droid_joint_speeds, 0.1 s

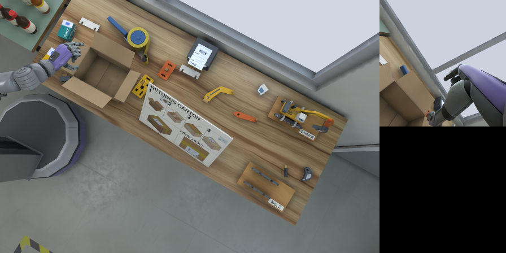R joints 54 92 11 48 -46 -80, 514 -454 295, 36 -36 -86, 93 4 38, 53, tips 15 -2 122, 16 97 120, 6 36 87, -8 31 78, -18 32 70. Torso joints 694. Base. Camera 343 -1035 1416, 10 4 -99, 44 -90 1

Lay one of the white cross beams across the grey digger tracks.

[-0.36, -0.11, 0.014, 0.03, 0.15, 0.09, 0.57, 0.009, 0.042, -0.057, 0.007, -0.030, -0.062, 0.000, 0.000, 0.000, 0.000, 0.000, 0.000, 0.000, 0.000, 0.000, 0.000, 0.000, 0.000, 0.00]
